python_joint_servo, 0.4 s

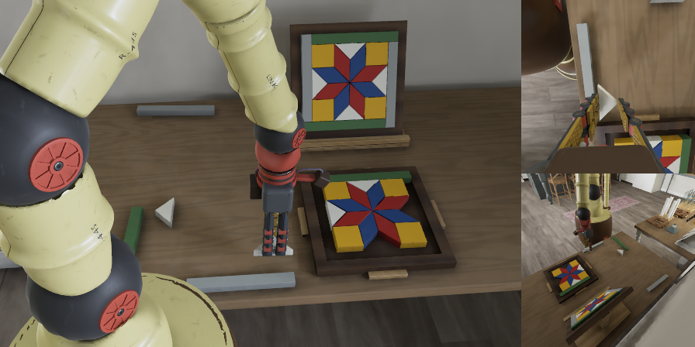R joints 43 -1 44 115 2 24 -133, 306 -253 86, 0 2 -100, 100 -3 0, 38. Torso joints 237. Base. Camera -317 -177 870, 72 -6 -70, -8 -100 0
arm.servo_j([0.754, -0.021, 0.760, 2.002, 0.029, 0.412, -2.322])
arm.gripper.move(0.038)
torso.move(0.237)
base.move(0.000, 0.000, 0.000)

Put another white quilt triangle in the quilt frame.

arm.servo_j([0.899, 0.132, 0.709, 1.806, 0.007, 0.499, -2.458])
arm.gripper.move(0.032)
